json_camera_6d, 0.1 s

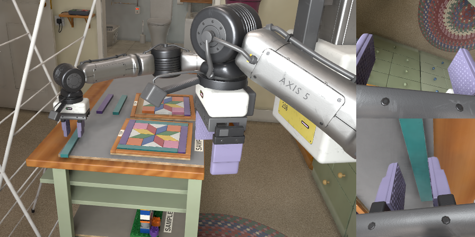R -322 39 1118, -4 91 41, -100 -4 0, 32. L 56 44 549, -4 91 41, -16 -41 90, 94. Base. Camera 1419, 5 -91 -41
{"right": {"position": [-0.322, 0.039, 1.118], "rotation": [-0.017, 0.409, -0.913, -0.999, -0.040, 0.001], "gripper": 0.032}, "left": {"position": [0.056, 0.044, 0.549], "rotation": [-0.986, 0.025, -0.163, -0.158, -0.412, 0.897], "gripper": 0.094}, "base": [0.000, 0.000, 0.000]}

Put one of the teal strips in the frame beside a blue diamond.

{"right": {"position": [-0.327, 0.043, 1.117], "rotation": [-0.017, 0.409, -0.912, -0.999, -0.046, -0.002], "gripper": 0.032}, "left": {"position": [0.056, 0.044, 0.549], "rotation": [-0.986, 0.025, -0.162, -0.158, -0.413, 0.897], "gripper": 0.094}, "base": [0.000, 0.000, 0.000]}
